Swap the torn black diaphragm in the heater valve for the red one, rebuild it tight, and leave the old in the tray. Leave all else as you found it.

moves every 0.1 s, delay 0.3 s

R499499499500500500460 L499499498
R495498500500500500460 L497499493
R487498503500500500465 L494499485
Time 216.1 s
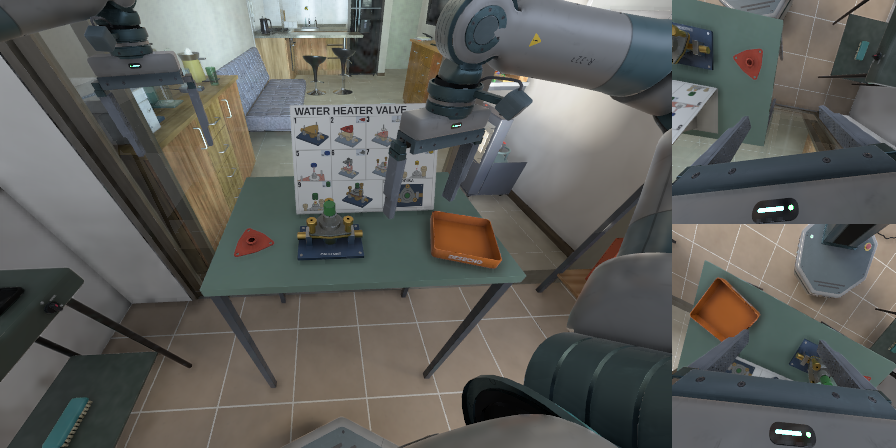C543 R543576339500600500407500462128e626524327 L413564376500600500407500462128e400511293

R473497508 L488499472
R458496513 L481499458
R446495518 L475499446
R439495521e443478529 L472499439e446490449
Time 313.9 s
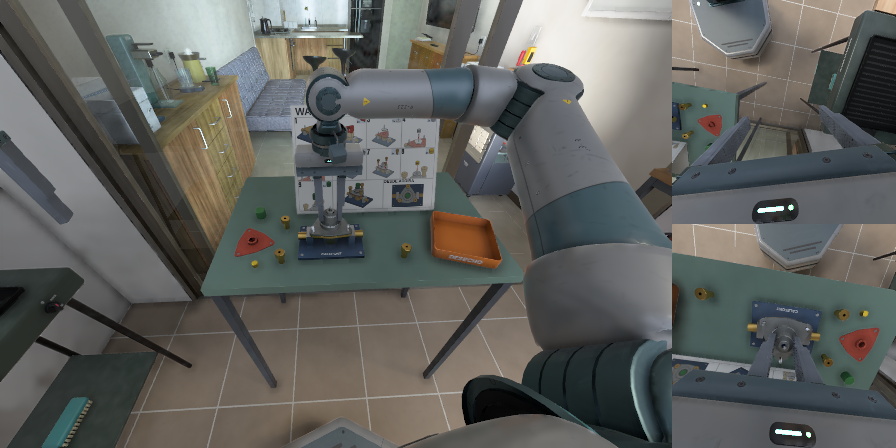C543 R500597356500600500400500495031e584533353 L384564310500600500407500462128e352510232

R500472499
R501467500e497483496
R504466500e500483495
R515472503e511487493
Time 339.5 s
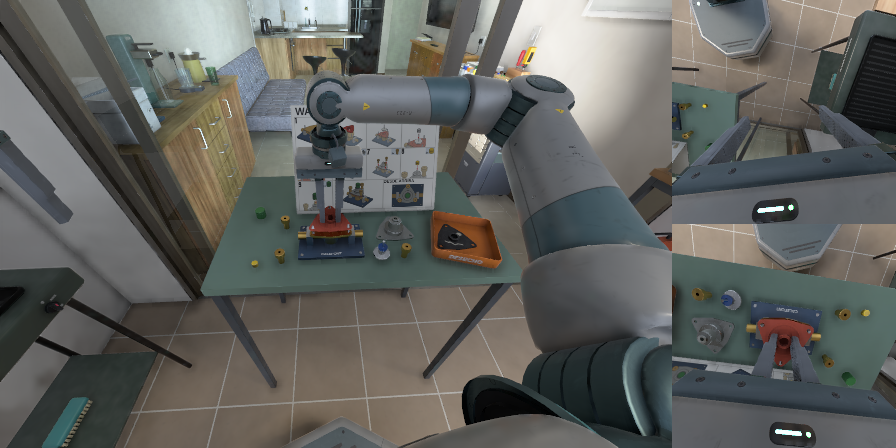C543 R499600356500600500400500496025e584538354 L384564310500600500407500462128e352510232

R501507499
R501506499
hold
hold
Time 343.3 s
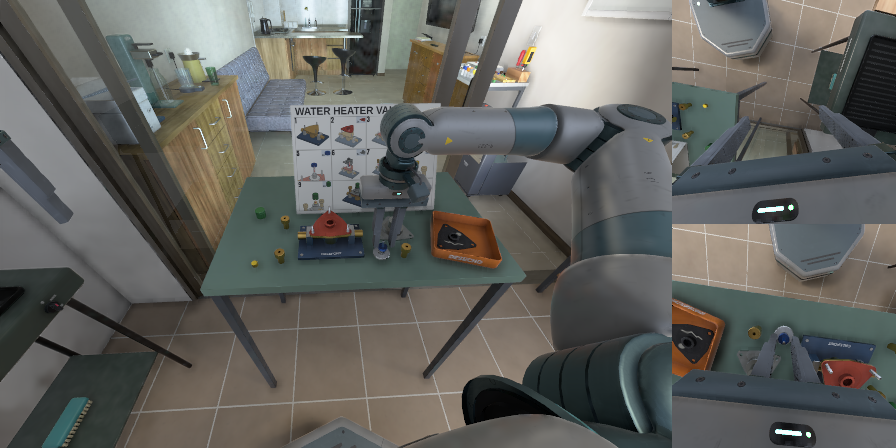C543 R531609345500600500400500496026e616545341 L384564310500600500407500462128e352510232

hold
hold
hold
hold
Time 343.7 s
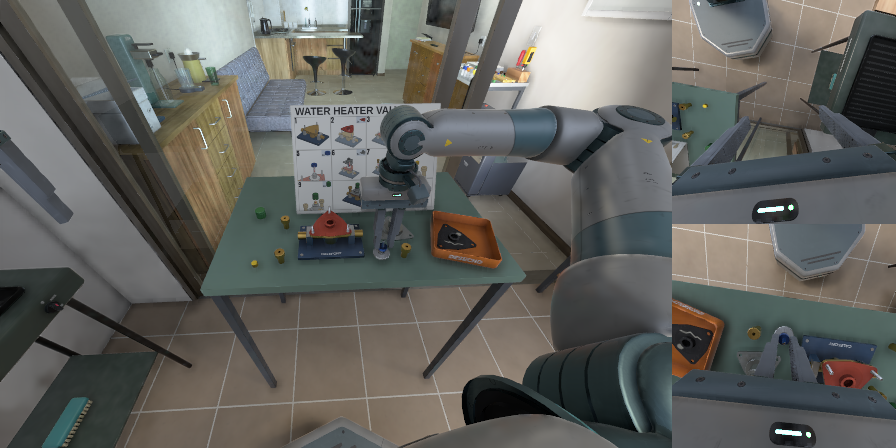C543 R531610345500600500400500496004e616545341 L384564310500600500407500462128e352510232

hold
R500491499
R499480499
R494464501
R487452504e484475506
R475447508e471470512
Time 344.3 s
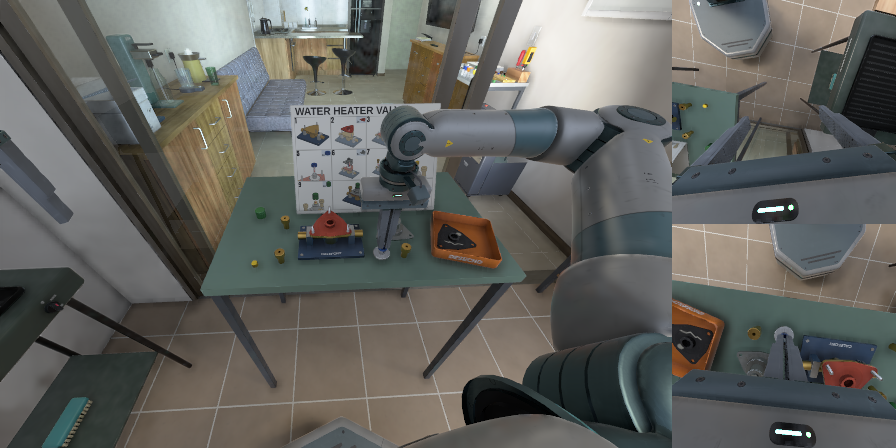C543 R531609345500600500400500496004e616544341 L384564310500600500407500462128e352510232

R463448512e459469517
R451458516e448472521
R443468519
R441482521500500500500
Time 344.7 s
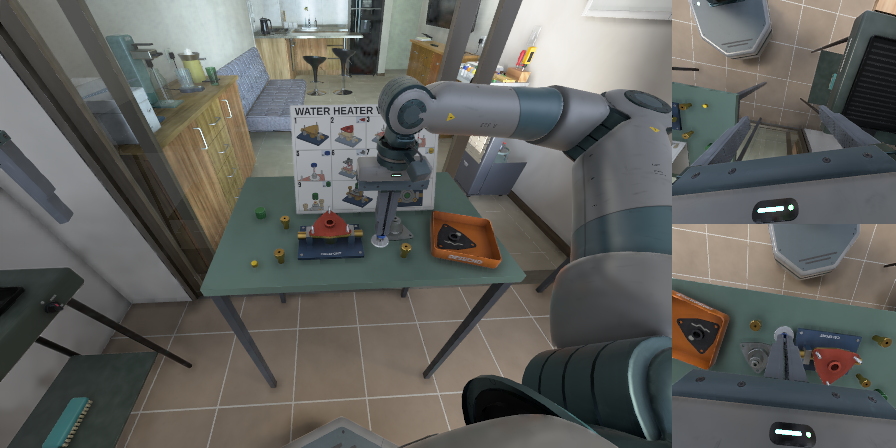C543 R527595346500600500400500496004e609536344 L384564310500600500407500462128e352510232

R444493520
R456504516
R469510511
R483512506
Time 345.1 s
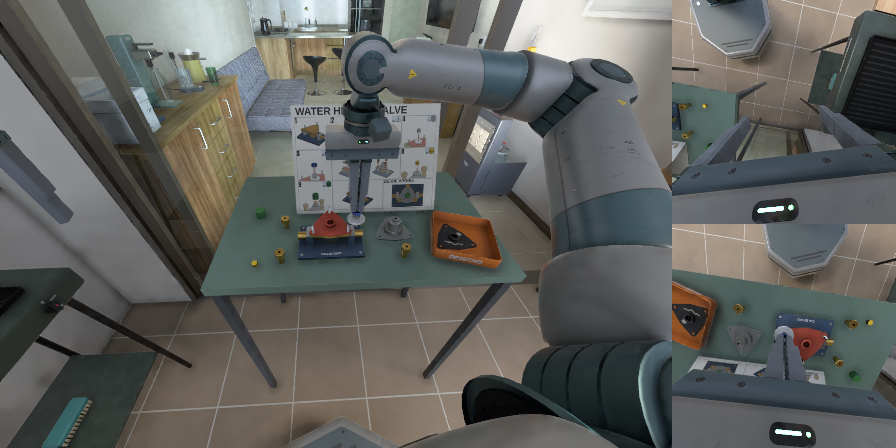C543 R510585352501600500400501496004e591530351 L384564310500600500407500462128e352510232

R492511502
R497508500
R499506499
hold
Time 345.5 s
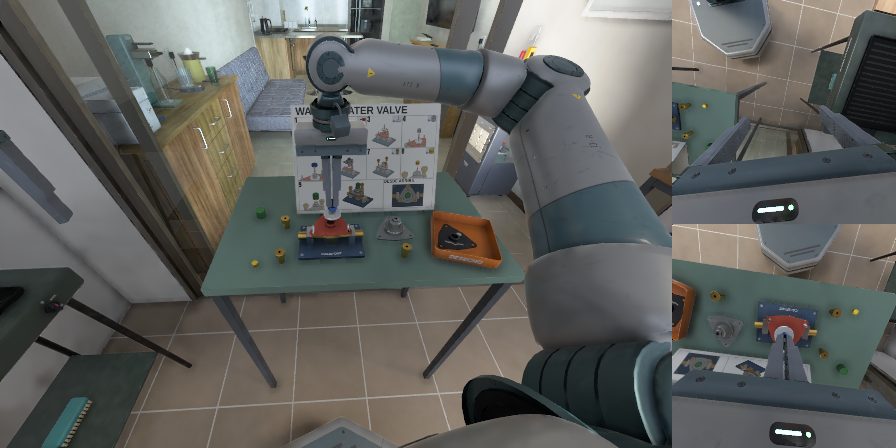C543 R500588356501600500400501496004e584532353 L384564310500600500407500462128e352510232

hold
hold
hold
hold
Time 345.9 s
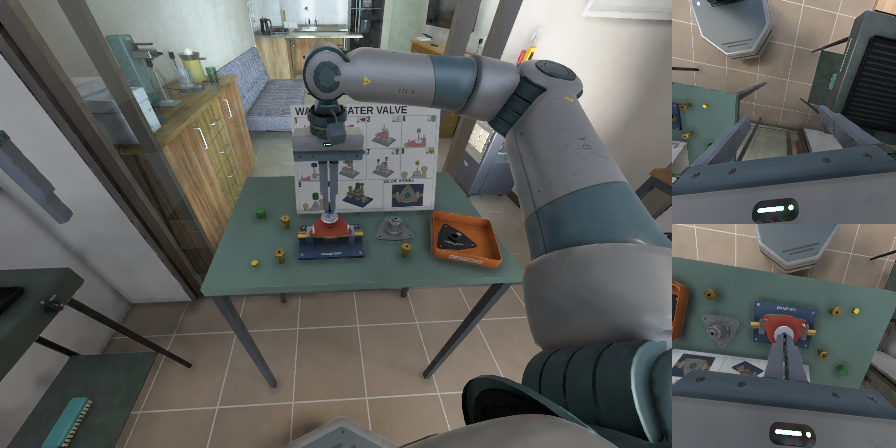C543 R499590356500600500400500496004e583533354 L384564310500600500407500462128e352510232

R502500500
R502502500
R502504500
R502505499
R501506499
R501507499
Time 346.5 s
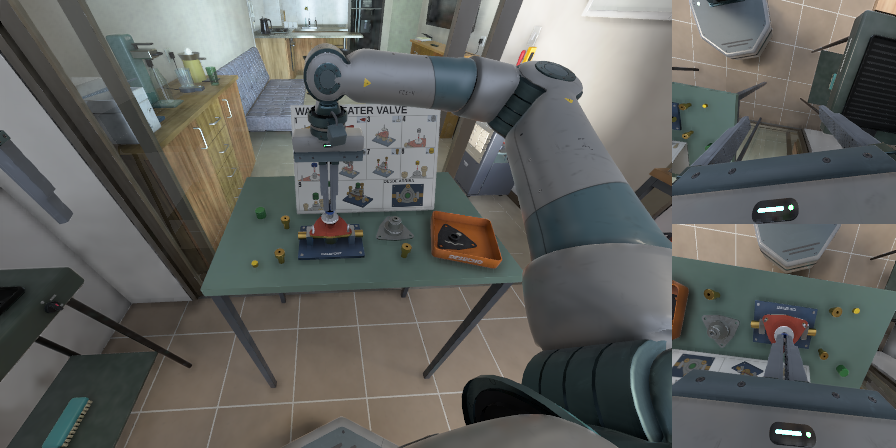C543 R499591356500600500400500496004e584533354 L384564310500600500407500462128e352510232

R501507499
R501505499
hold
hold
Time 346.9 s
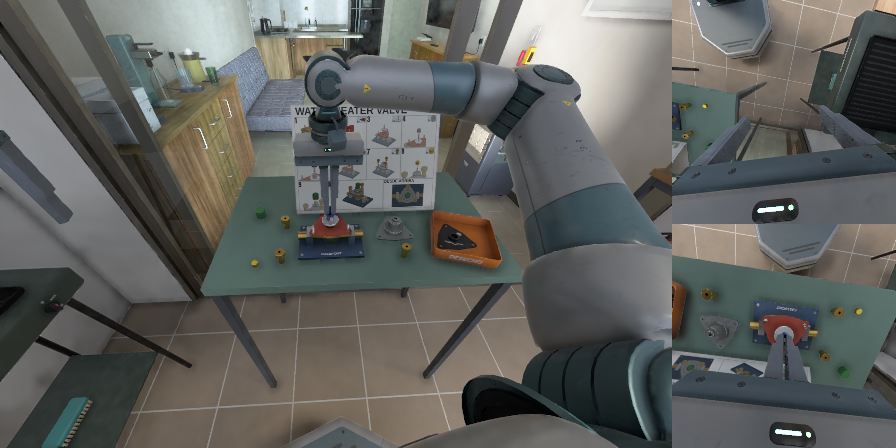C543 R499593356500600500400500496004e584534354 L384564310500600500407500462128e352510232

hold
hold
R501500499500500500517
hold
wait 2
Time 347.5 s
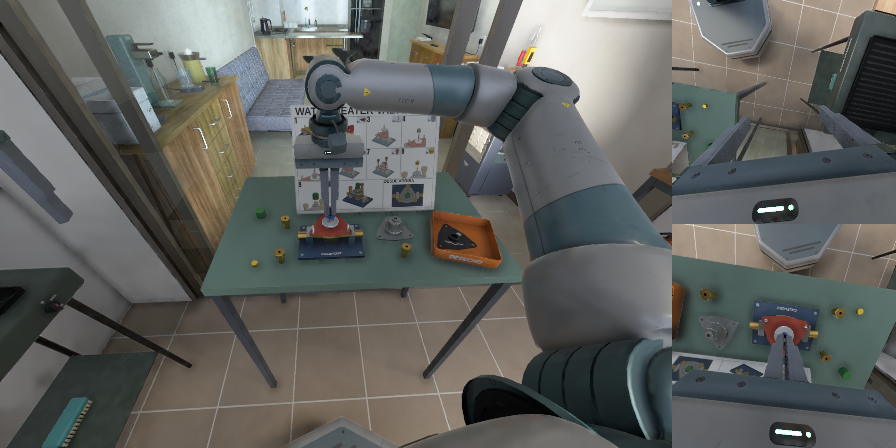C543 R500594356500600500400500496004e584535354 L384564310500600500407500462128e352510232

R500495499e499497500
R500487499e500490498
R503481500e501488497
R509480501
R520485504500500500529
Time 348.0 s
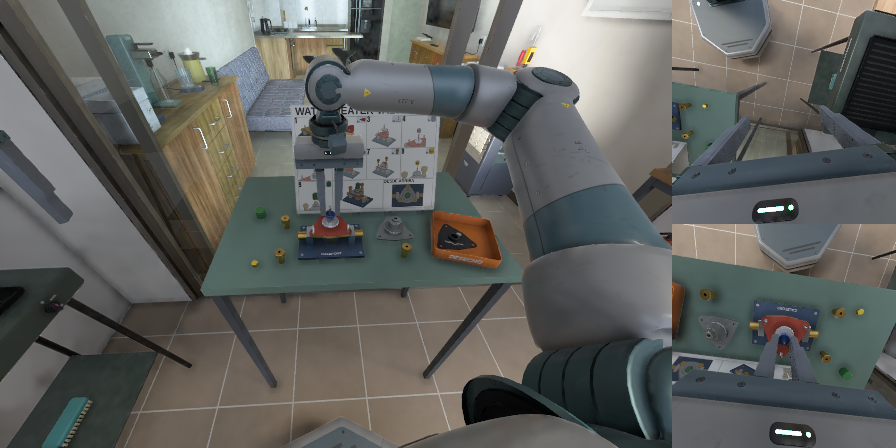C543 R500594356500600500400500496021e584534354 L384564310500600500407500462128e352510232

R536493508
R550500512
R561507514
R566512515e557517479
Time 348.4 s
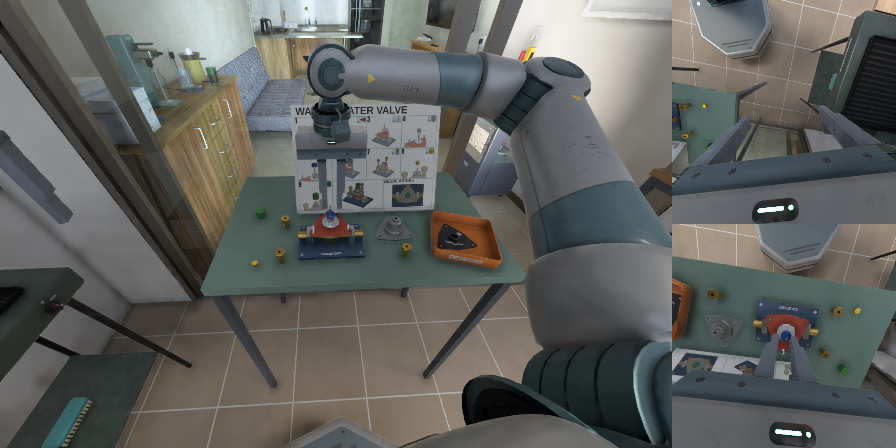C543 R503588357500600500400500496036e588532352 L384564310500600500407500462128e352510232

R568516515e557519476
R565520515e555519474
R561524513
R551526511
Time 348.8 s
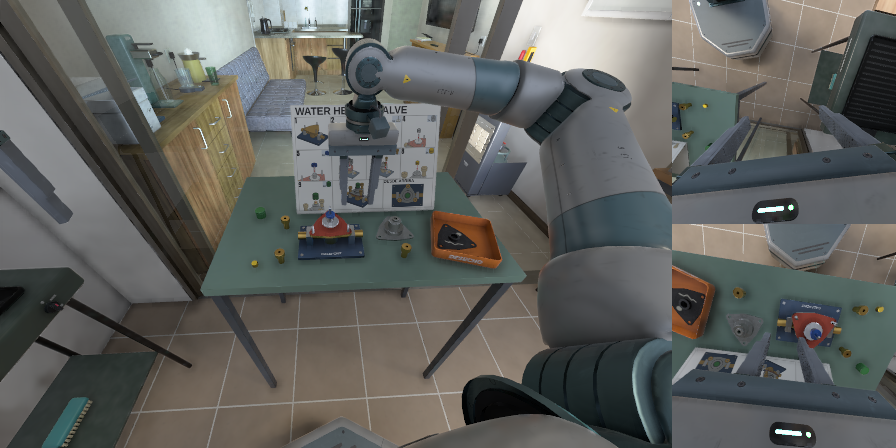C543 R520591362500600500400500496050e606537346 L384564310500600500407500462128e352510232

R537525508
R522521505
R511517502
R504512500
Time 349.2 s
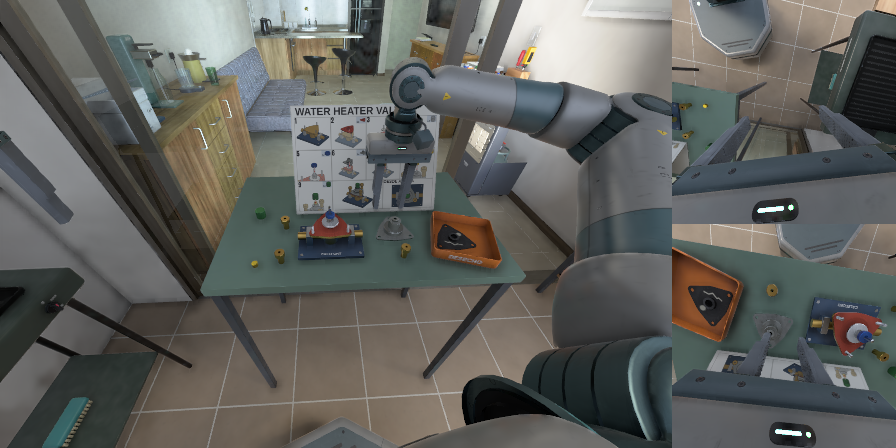C543 R538598366500600500400500496050e620543338 L384564310500600500407500462128e352510232

R501508499
hold
R500502499
hold
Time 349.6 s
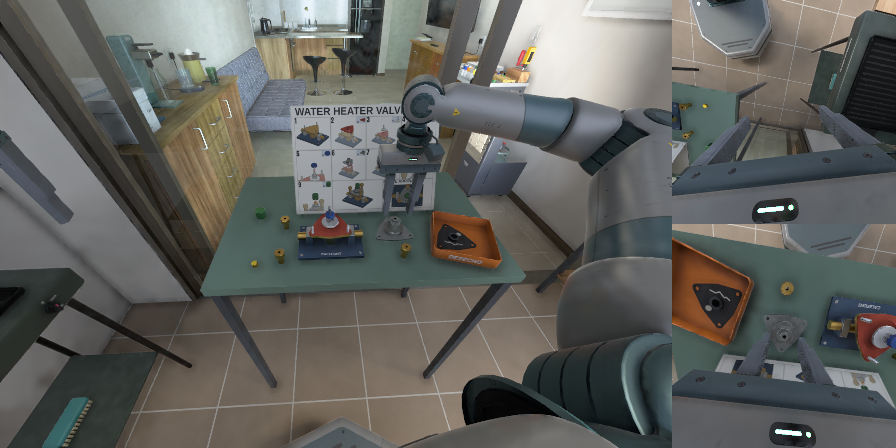C543 R543604367500600500400500496050e622546337 L384564310500600500407500462128e352510232

hold
hold
R500506499500499500500
R500514499
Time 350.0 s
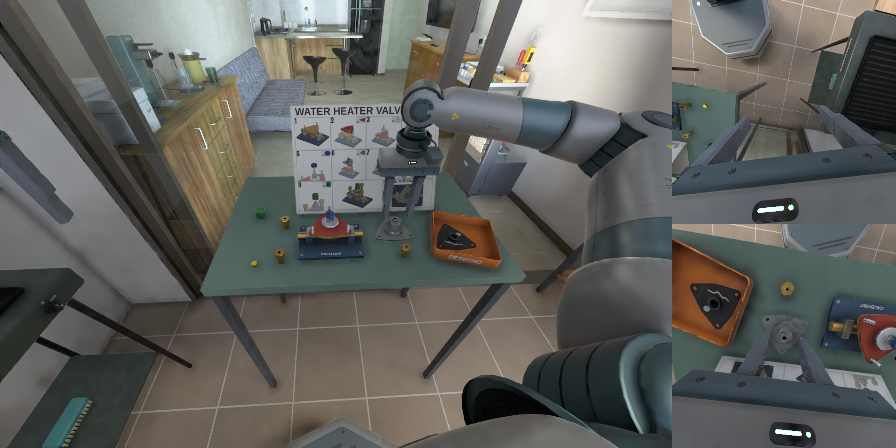C543 R543605367500600500400500496050e622546337 L384564310500600500407500462128e352510232

R500520499
R500521499
R500518499
R500514499
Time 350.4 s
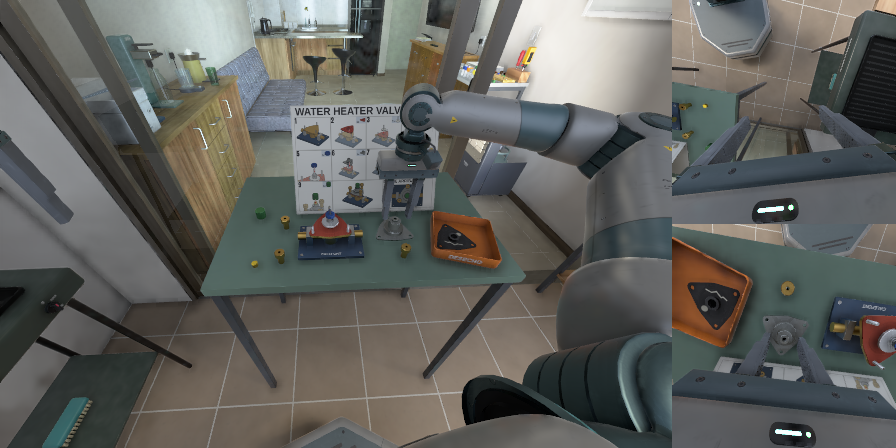C543 R543608367500600500400500495050e622547337 L384564310500600500407500462128e352510232

hold
R500504499
R500501499
hold
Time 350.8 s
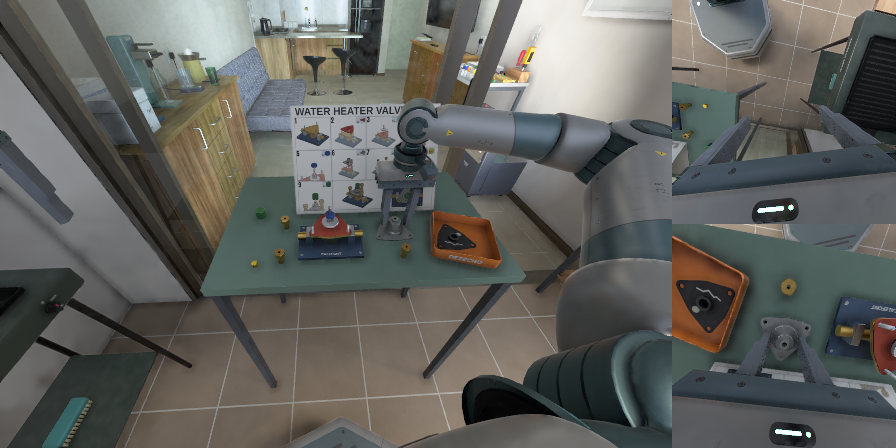C543 R542614367500600500400500495050e622549337 L384564310500600500407500462128e352510232

R500499499500500500460
R500499499500500500460
R500499499500500500460
hold
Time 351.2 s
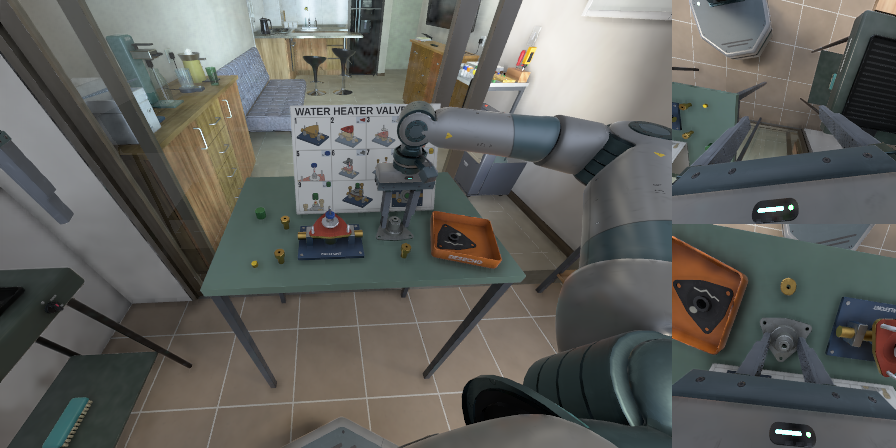C543 R542614367500600500400500495041e622550337 L384564310500600500407500462128e352510232

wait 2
R500489499
R500478499
R499460499e496482501
R496446498
R486438495
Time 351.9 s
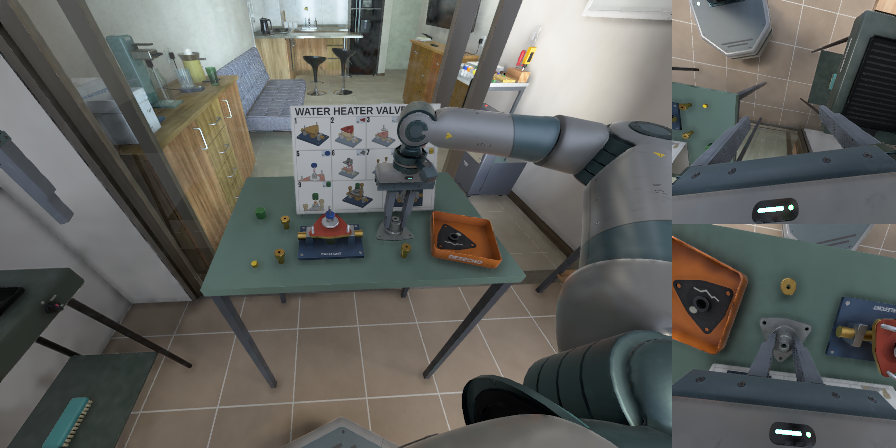C543 R542613367500600500400500495031e622549337 L384564310500600500407500462128e352510232

R473437492
R457444488
R445454485e451469524
R436466483e444471525
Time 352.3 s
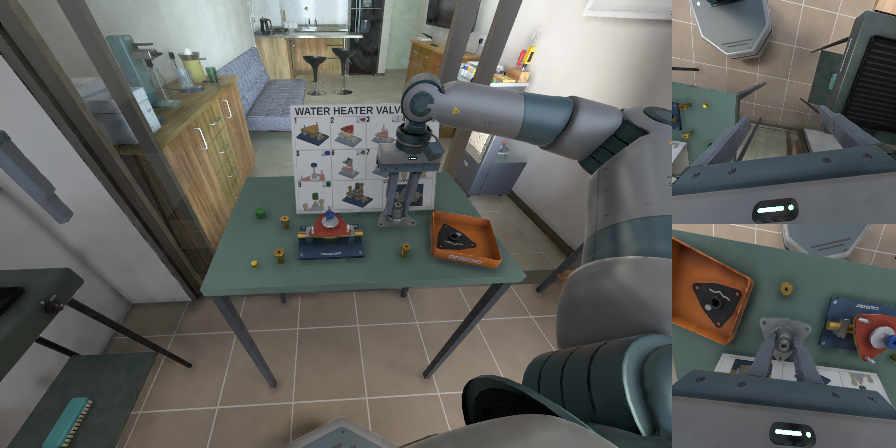C543 R540597367500600500400500495031e618541339 L384564310500600500407500462128e352510232

R431476481e440473524
R430486481
R433493481
R444502484
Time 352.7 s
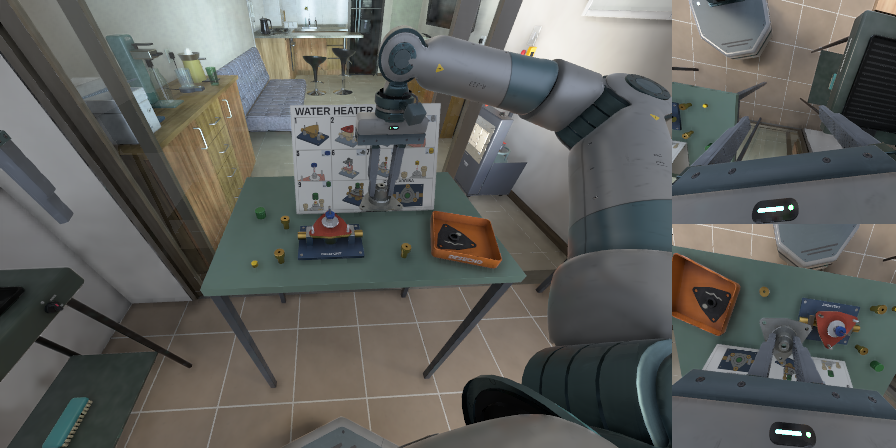C543 R524584362500600500400500495031e603532346 L384564310500600500407500462128e352510232

R459510488
R477518493
R489523496
R497523498
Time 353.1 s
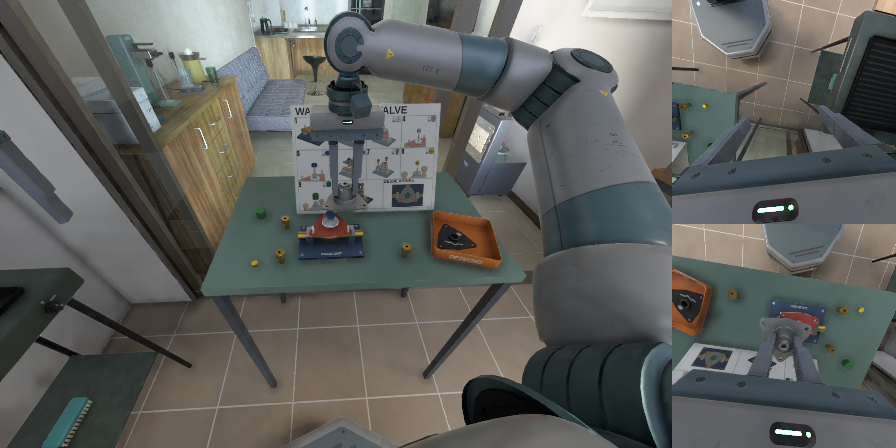C543 R504582357501600500400501495031e586528352 L384564310500600500407500462128e352510232

R500518499
R501512499
R501507499
hold
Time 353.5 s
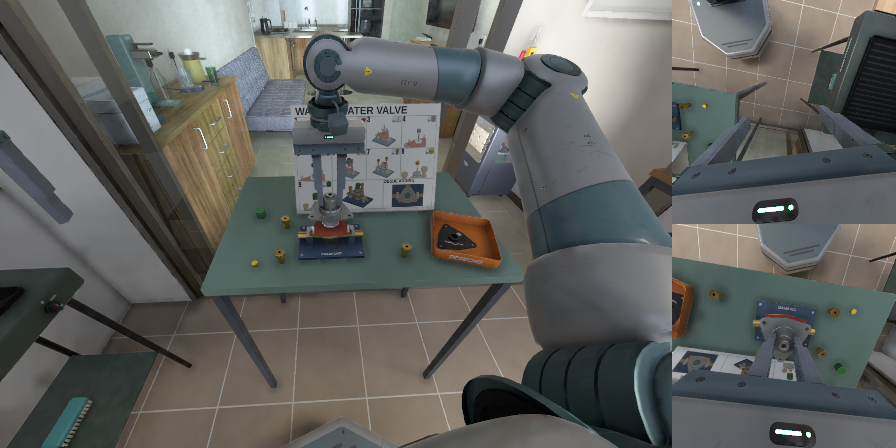C543 R499589356500600500400500495031e584532353 L384564310500600500407500462128e352510232

hold
hold
hold
hold
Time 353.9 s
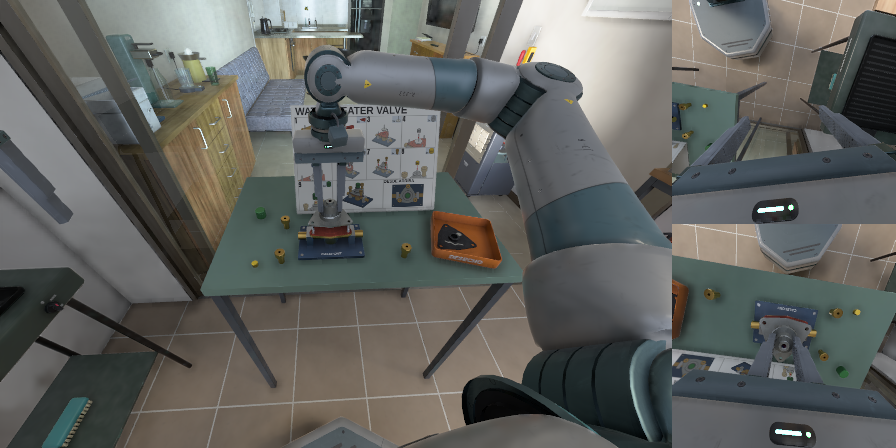C543 R500591356500600500400500495031e584533354 L384564310500600500407500462128e352510232

R501500499
R501502500
R500504500e500500500
R500506499
R500506499
R501507499
R501507499
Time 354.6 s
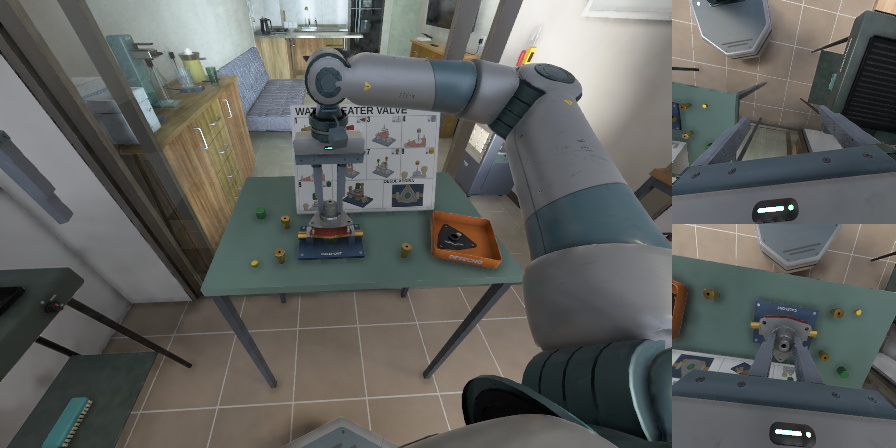C543 R500592356500600500400500495031e584533353 L384564310500600500407500462128e352510232

R501507499
R501507499
R501507499
R501507499
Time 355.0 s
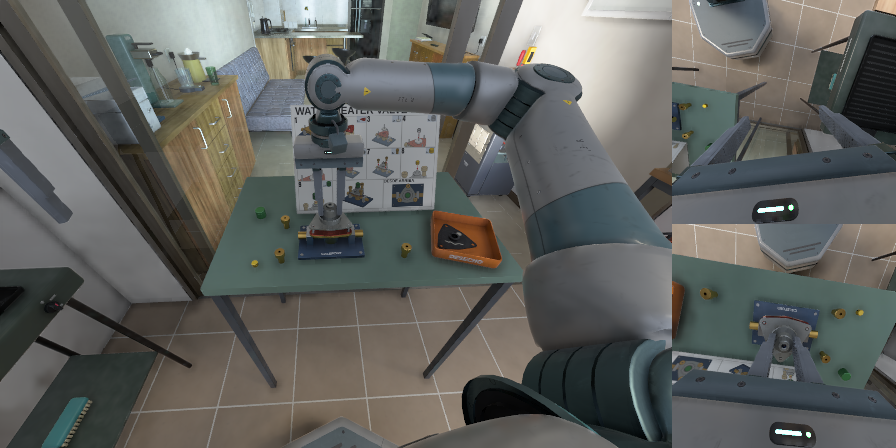C543 R500595356500600500400500495031e584534354 L384564310500600500407500462128e352510232

R501507499
hold
hold
R500500499
